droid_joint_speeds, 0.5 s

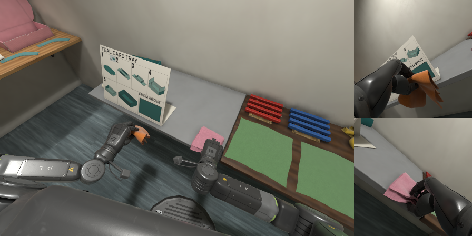R joints 26 23 -79 113 -29 -94 86, 375 -46 820, 37 -7 -93, 91 -16 37, 23, tips 16 30 124, 21 67 125, 4 69 125, -13 65 122, -27 66 109. L joints 11 78 -73 130 -67 -62 122, 346 278 903, 70 -8 -71, -70 7 -71, 4, tips 14 -35 125, 21 -54 127, 3 -54 127, -13 -48 122, -28 -49 110. Torso joints 348. Base. Head 14 52. Camera 67 20 1432, 59 15 -79, 24 -97 0

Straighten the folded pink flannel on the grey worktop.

[0.04, -0.01, 0.19, 0.06, 0.41, -0.03, -0.17, 0.66, -0.001, -0.012, 0.002, 0.000, 0.008, 0.000, 0.000, 0.006, 0.000, 0.000, 0.018, -0.001, -0.001, 0.017, 0.000, 0.00, 0.00, 0.00, 0.00, 0.00, 0.00, 0.00, 1.00, 0.000, 0.000, 0.000, 0.000, 0.000, 0.000, 0.000, 0.000, 0.000, 0.000, 0.000, 0.000, 0.000, 0.000, 0.000, 0.000, 0.000, 0.000, 0.000, 0.00, 0.00]
